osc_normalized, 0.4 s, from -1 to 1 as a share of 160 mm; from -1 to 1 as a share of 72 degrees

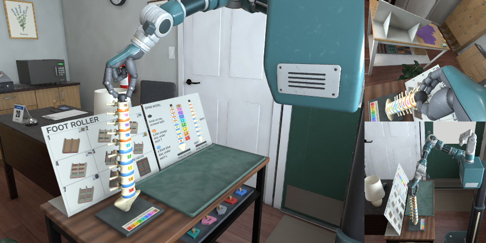R 508 141 403, -1 0 -100, 71 71 0, 20, tips 16 29 124, 24 64 125, 6 64 125, -10 42 56, -22 42 51. Base. Camera -90 606 522, 61 -75 -27, -78 -63 -1

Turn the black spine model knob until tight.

[0.004, 0.001, 0.001, 0.000, 0.002, -0.587, 0.90, -0.006, 0.003, 0.002, 0.000, 0.000, 0.000, -0.004, 0.001, 0.006, 0.003, 0.009, -0.004, 0.000, 0.000, 0.000, 0.000, 0.000, 0.000]
